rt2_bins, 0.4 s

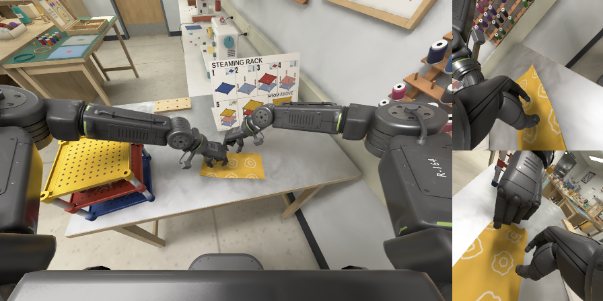R 518 -25 60, -8 2 -100, 26 97 0, 17, tips 13 18 104, 13 60 105, 5 36 62, -8 34 56, -18 32 50. L 443 31 68, 5 1 -100, -15 99 1, 17, tips 13 -18 104, 13 -60 105, 6 -36 63, -8 -34 56, -18 -33 50. Base. Head 0 52. Camera 130 0 558, 61 0 -79, 0 -100 0

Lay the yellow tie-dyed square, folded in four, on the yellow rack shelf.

0 127 127 120 128 131 158 202 128 128 128 128 128 128 128 128 128 128 128 128 128 128 128 126 98 116 127 127 109 199 128 128 128 128 128 128 128 128 128 128 128 128 128 128 128 128 128 128 128 128
